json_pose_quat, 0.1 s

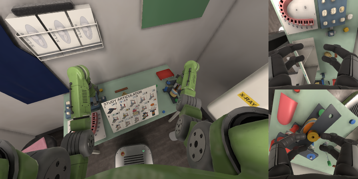R 572 -449 945, 4 5 -100, -74 68 0, 34, tips 19 -25 130, 18 25 130, -18 24 130, -18 -24 130. L 463 219 1066, 0 0 -100, 100 4 0, 49, tips 18 32 130, 18 -32 131, -18 -32 130, -18 32 131. Base. Head -7 56. Camera 105 -10 1667, 56 -7 -83, -12 -99 0
{"right": {"position": [0.572, -0.449, 0.945], "rotation": [0.031, -0.403, 0.915, 0.015], "gripper": 0.034, "thumb": [0.019, -0.025, 0.130], "index": [0.018, 0.025, 0.130], "middle": [-0.018, 0.024, 0.130], "ring": [-0.018, -0.024, 0.130]}, "left": {"position": [0.463, 0.219, 1.066], "rotation": [0.001, -0.692, -0.722, -0.001], "gripper": 0.049, "thumb": [0.018, 0.032, 0.130], "index": [0.018, -0.032, 0.131], "middle": [-0.018, -0.032, 0.130], "ring": [-0.018, 0.032, 0.131]}, "base": [0.000, 0.000, 0.000], "head": [-0.120, 0.972]}

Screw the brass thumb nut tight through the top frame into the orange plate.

{"right": {"position": [0.564, -0.445, 0.945], "rotation": [0.027, -0.612, 0.790, 0.023], "index": [0.018, 0.025, 0.131], "ring": [-0.018, -0.025, 0.130]}, "left": {"position": [0.464, 0.219, 1.065], "ring": [-0.018, 0.032, 0.130]}}
